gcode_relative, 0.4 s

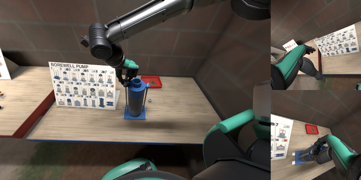R 449 -106 1032, 0 2 -100, 56 -83 -2, 19, tips 16 30 124, 24 64 125, 5 64 124, -10 43 56, -22 42 51. L 425 248 1210, 0 0 -100, -100 0 0, 96, tips 15 12 123, 21 -106 124, 4 -106 125, -13 -107 122, -28 -104 102. Base. Head -20 40. Camera 127 -28 1309, 64 -26 -72, -34 -94 4

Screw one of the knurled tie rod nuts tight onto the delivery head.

T1 G91 G1 X-0.2 Y-0.1 Z0.3 A-0.4 B-0.3 C-45.2 S4.3
